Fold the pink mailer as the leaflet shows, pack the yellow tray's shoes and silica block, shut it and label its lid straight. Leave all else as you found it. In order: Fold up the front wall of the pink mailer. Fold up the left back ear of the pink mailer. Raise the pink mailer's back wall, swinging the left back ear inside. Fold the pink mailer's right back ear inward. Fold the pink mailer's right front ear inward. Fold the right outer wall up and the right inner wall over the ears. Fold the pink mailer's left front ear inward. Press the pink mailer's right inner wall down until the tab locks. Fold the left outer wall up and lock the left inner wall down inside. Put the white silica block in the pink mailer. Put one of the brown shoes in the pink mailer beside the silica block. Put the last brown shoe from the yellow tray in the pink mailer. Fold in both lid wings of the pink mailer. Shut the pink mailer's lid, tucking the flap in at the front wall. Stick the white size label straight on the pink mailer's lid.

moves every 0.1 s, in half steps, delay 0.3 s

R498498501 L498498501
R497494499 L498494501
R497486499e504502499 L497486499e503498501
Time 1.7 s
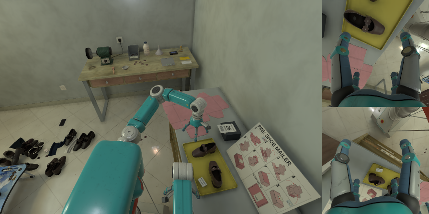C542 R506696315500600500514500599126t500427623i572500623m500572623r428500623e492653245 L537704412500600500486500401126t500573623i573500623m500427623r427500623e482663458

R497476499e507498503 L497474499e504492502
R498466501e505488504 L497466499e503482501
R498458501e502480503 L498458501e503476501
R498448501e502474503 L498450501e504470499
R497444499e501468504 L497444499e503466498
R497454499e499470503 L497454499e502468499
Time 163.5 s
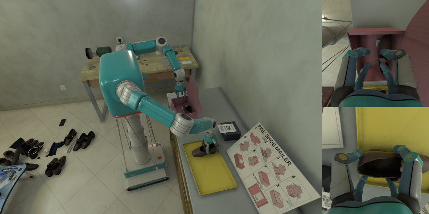C542 R566743407517598486417522551077t500454623i557500623m500545623r472500624e511649378 L523718520505600502554496584037t500525623i525500623m500475623r475500623e489627574

Rt500512498i483500499m500483497r515500494 L497496502
Rt500502500i498500500m500496500r504500499 L489494517498500501500
Rt500497500i506500500m500505501r497500501 L483492535
Rt500495500i508500500m500508501r495500501 L473490557499500503500
Rt500494500i509500500m500508500r494500501 L465488574
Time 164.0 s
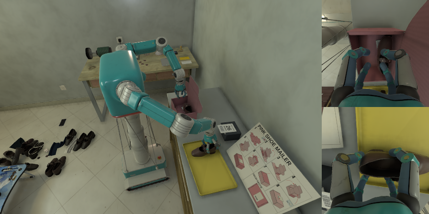C542 R566743407517598486417522551063t500460623i547500623m500536622r478500622e511649378 L522718522505600501554496584037t500525623i525500623m500475623r475500623e488627575

R502496499500502500500t500494500i508500500m500508500r493500500 L460486584499500503500e467476573
R504496499500504500500t500490501i511500500m500511500r479500501 L458484588499500503500e461472571
R507498500500504500500t500493500i506500499r475500500 L460484584501500504500e457476569
R506498498500504500500t500506500i497500499m500495500r498500501 L464486579e455480563
Rt500506500i497500500m500495500r505500500 L468488564499500503500
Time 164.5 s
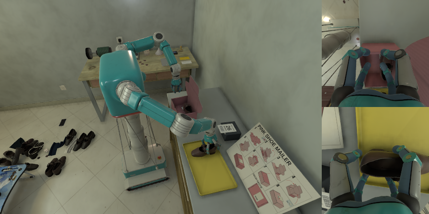C542 R567743407517598486418522553082t500451623i559500624m500547623r468500623e511649378 L514715541503600501554498584036t500525623i525500623m500475623r475500623e480621593

Rt500506500i495500500m500495500r505500500 L477490544499500503500
Rt500505500i495500500m500495500r506500499 L487494523
Rt500504500m500495500r506500500
R500498500t500504500i495500500r506500500 L498498501
Rt500504500i495500500m500495500r505500500
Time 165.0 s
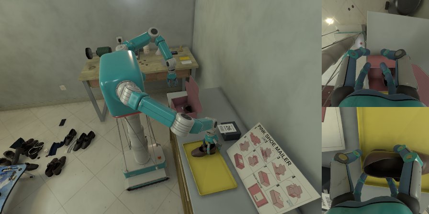C542 R568743407517598486419522554077t500455623i557500623m500545623r462500624e512650379 L507713556500600500554499584036t500525623i525500623m500475623r475500623e471618605

Rt500505500i495500500m500495500r506500500
Rt500505500i499500500m500499500r506500500
Rt500505500r506500500
R497494499t500501500m500501500r506500500
R497476499t500499500r506500500
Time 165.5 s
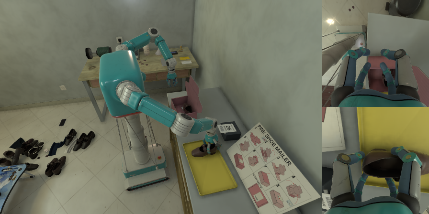C542 R568743407517598486419522554066t500461623i552500623m500540623r470500623e512650379 L507713556500600501554499584036t500525623i525500623m500475623r475500623e471618605

R499454498r506500500
R500426500r506500500
R495410503500502500500r506500500
R487414520500510500500r506500500
R473436539500520500500r506500500
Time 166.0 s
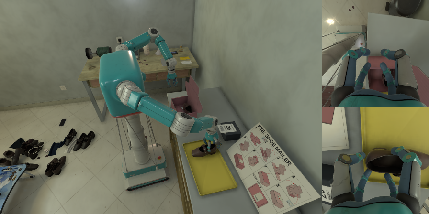C542 R568734407517598486419522554067t500462623i552500623m500542624r478500624e511644376 L507713556500600501554499584036t500525623i525500623m500475623r475500623e471618605

R464460558500530500500r506500500
R458476571500536500500r506500500
R454486576499538503500r506500499e525500538
R454488576499538503500r507500499e524502539
R453488574500540500500r506500499
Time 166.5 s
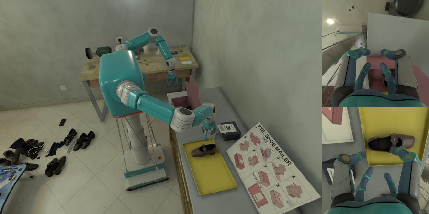C542 R561720419514597483432522570067t500461623i552500623m500542624r486500624e512638377 L507713556500600501554499584036t500525623i525500623m500475623r475500623e471618605

R453488574500540500500r505500500
R453488574500538500500r505500500
R454488576500538500500t500503499i496500500m500496499r503500498
R457488576501538502500t500510498i485500500m500486497r511500493
R457490576501540502500t500505500i495500500m500495500r502500500
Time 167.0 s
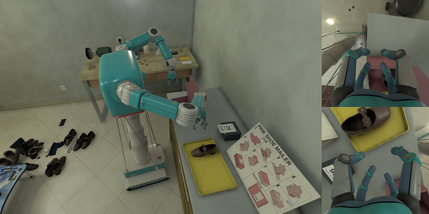C542 R549717439507597479460522589067t500461623i552500623m500542624r494500623e518640388 L507713556500600501554499584036t500525623i525500623m500475623r475500623e471618605

R460492577500540500500t500504501i495500500m500496501
R463494578500538500500t500503501i495500500m500497501e514512565
R466496575500538500500t500504500i495500500
R466498575500538500500t500505500i495500500m500495500
R467498577500538500500t500505500i495500500m500495500
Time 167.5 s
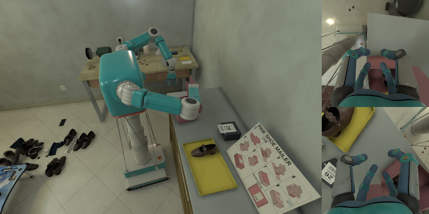C542 R538715460499598478494522597052t500468623i544500623m500534623r497500623e523644404 L507713556500600501554499584036t500525623i525500623m500475623r475500623e471618605

R467498577500538500500t500505500i495500500m500495500
R470498575501538502500t500505500i495500500m500495500
R471498572501536502500t500505500i495500500m500495500
R475498557500528500500t500505500i495500500m500495500
R483498543500520500500t500505500i495500500m500495500
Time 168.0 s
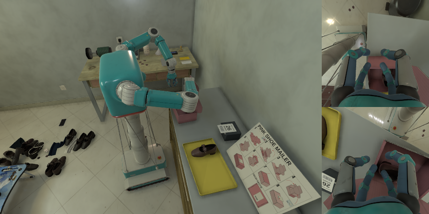C542 R530716481491598480529522593038t500476623i536500623m500527623r497500623e524649422 L507713556500600501554499584036t500525623i525500623m500475623r475500623e471618605

R490498521500512500500t500505500i495500500m500495500
Rt500505500i495500500m500495500
R499498498t500505500i495500500m500495500
Rt500505500i495500500m500495500
Rt500505500i495500500m500495500
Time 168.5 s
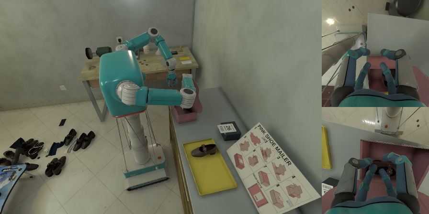C542 R526716490487597481544522587023t500484623i529500623m500520623r497500623e522651430 L507713556500600501554499584036t500525623i525500623m500475623r475500623e471618605

Rt500505500i495500500m500495500
Rt500505500i495500500m500494500
Rt500505500i495500500m500494500
Rt500506500i495500500m500494500
Rt500507499i495500500m500494500
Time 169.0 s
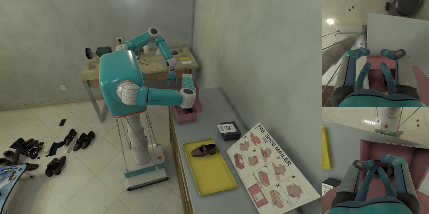C542 R526716490487597481543522587011t500489624i523500623m500514624r497500623e522651430 L507713556500600501554499584036t500525623i525500623m500475623r475500623e471618605

Rt500502499i491500500m500499499r495500500
R501498487502494499500t500489498i501500500m500509499r484500500
R507500471502486499500t500481499i511500500m500518499r476500500
R515504450500478500500t500475498i521500499m500525499r470500500e506490458
R521508433500470500500t500472499i527500500m500529500r469500500
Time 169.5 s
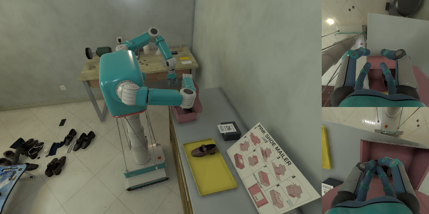C542 R527716489488598482542522588008t500490625i515500624m500511624r493500623e523651429 L507713556500600500554499584036t500525623i525500623m500475623r475500623e471618605

R522508425500466500500t500471499i529500500m500530500r469500500
R524510420499464498500t500475500i526500500m500527500r474500500
R524508420499464498500
R525508419500462500500r491500499
R527510422500462500500
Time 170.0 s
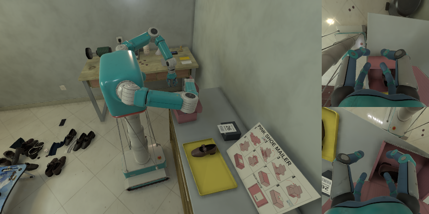C542 R532719472494598479517522596085t500450624i548500624m500548624r451500624e523649415 L507713556500600501554499584036t500525623i525500623m500475623r475500623e471618605

R530510422500464500500
R533510423500464500500
R538512420500464500500e485482441
R539512421500464500500e485482448
R543510424501462497500e482482447
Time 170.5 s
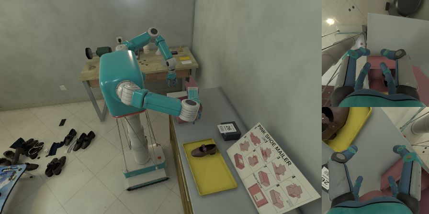C542 R541722451501598478483522596102t500442624i557500623m500558623r443500623e521646397 L507713556500600501554499584036t500525623i525500623m500475623r475500623e471618605

R543512424501462497500
R545512422500464500500
R545512422500464500500
R544514425499464498500
R544512425499464498500
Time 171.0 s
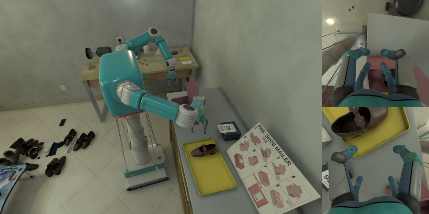C542 R554726427509598480449521583102t500442624i557500623m500558623r443500623e516642384 L507713556500600501554499584036t500525623i525500623m500475623r475500623e471618605

R541510427500464500500
R533508442500470500500
R526506456501478497500
R514502474501488497500
R503498491500496500500
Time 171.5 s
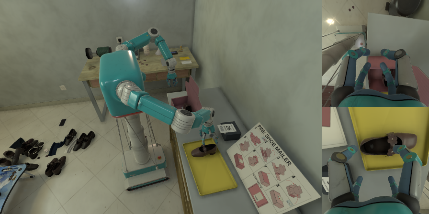C542 R564730410514598484426522564102t500442624i557500623m500558623r443500623e511642376 L507713556500600501554499584036t500525623i525500623m500475623r475500623e471618605

R500496500
hold
hold
hold
R501516497t500497500i503500500m500502500r497500500
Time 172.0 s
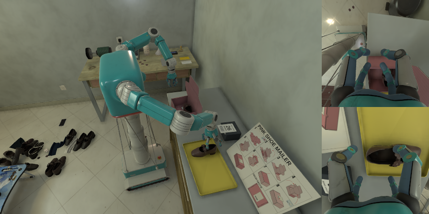C542 R566730407515598484424522562102t500442624i557500623m500558623r443500623e511642375 L507713556500600501554499584036t500525623i525500623m500475623r475500623e471618605

R503534493
R504546488
R505546489
R504540492
R503530493e504516514
R502514496
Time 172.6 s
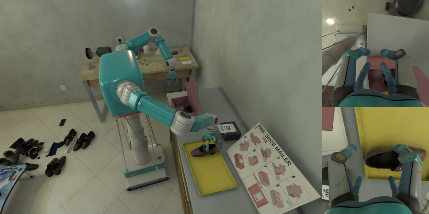C542 R567738406515598484424522562106t500440624i560500623m500559624r440500623e511647377 L507713556500600501554499584036t500525623i525500623m500475623r475500623e471618605

R500502500
hold
hold
hold
hold
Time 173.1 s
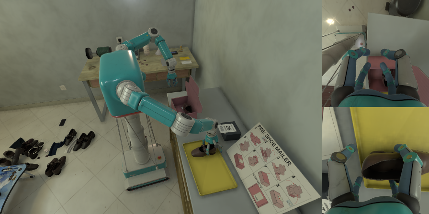C542 R568744405515598484424522562107t500439624i560500623m500559624r440500623e512650379 L507713556500600501554499584036t500525623i525500623m500475623r475500623e471618605

hold
R499496498
hold
R497496499
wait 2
Rt500506500i496500500m500496500r504500500
hold
Rr504500500
Ri496500500m500496500r505500500
Ri496500500m500496500r505500500
Rt500497500i496500500m500496500r505500500
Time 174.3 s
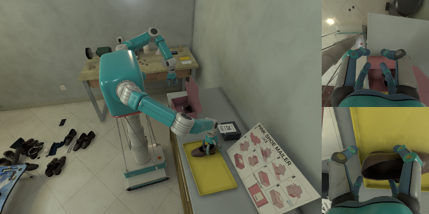C542 R567743405515598484424522562096t500445624i555500623m500555623r445500623e512649379 L507713556500600501554499584036t500525623i525500623m500475623r475500623e471618605

Rt500496500i496500500m500496500r505500500
Ri496500500m500496500r505500500
Ri496500500m500496500r505500500
Ri496500500m500496500r505500500
Ri495500500m500496500r505500500
Ri495500500m500496500r505500500
Ri495500500m500501500r505500500
Ri495500500m500501500r505500500
Ri500500499r505500500
Ri501500500r505500500
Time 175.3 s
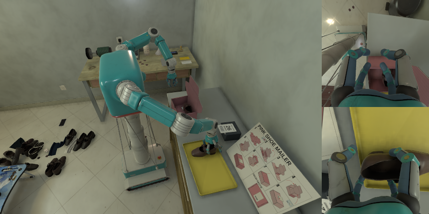C542 R567743405515598484424522562093t500441624i547500623m500548623r456500623e512649379 L507713556500600501554499584036t500525623i525500623m500475623r475500623e471618605

Rr505500500
Rr505500500
Rr505500500
Rr505500500
Rr505500500
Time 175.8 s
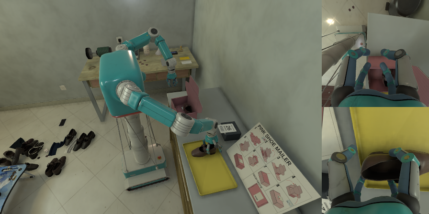C542 R567743405515598484424522562095t500441624i547500623m500549623r463500623e512649379 L507713556500600501554499584036t500525623i525500623m500475623r475500623e471618605

Rr505500500
Rr505500500
Rr506500500
Rt500510500i494500500m500494500r506500499
Rt500516499i484500498m500485498r513500495
Rt500522498i475500496m500476496r520500491
Rt500517498i474500495m500477496r522500490
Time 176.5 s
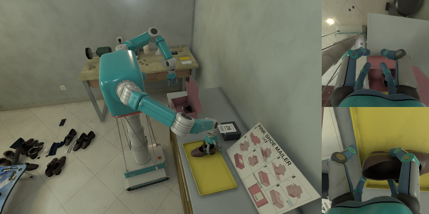C542 R567743405515598484424522562094t500441624i548500623m500549623r470500624e512649379 L507713556500600501554499584036t500525623i525500623m500475623r475500623e471618605

Ri474500495m500479496
hold
Rt500501500
Rr519500492
hold
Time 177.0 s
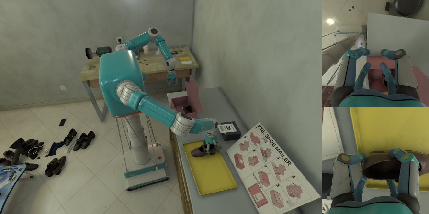C542 R567743405515598484424522562063t500465622i545500623m500541623r474500622e512649379 L507713556500600501554499584036t500525623i525500623m500475623r475500623e471618605

Ri477500495m500484497r518500492
Rt500502500m500485497
Rm500486497
Ri478499496m500488498r516499493
R499486498i479499496r516499493
R499466498i479499496r516499493
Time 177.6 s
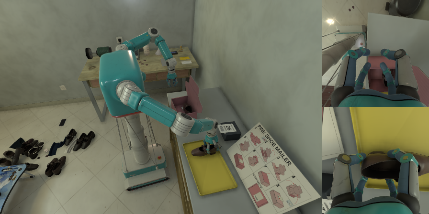C542 R567743405515598484424522562059t500464622i543500623m500537623r476500621e512649379 L507713556500600501554499584036t500525623i525500623m500475623r475500623e471618605

R500438500i479499496m500488497r516499493
R498414501i479498496r516498493
R491410511500506500500i479498496r516498493
R480424532500516500500i479498495r516498493
R470448553500526500500i479497495r516498493
R462470569498532501500i480497495r516497493
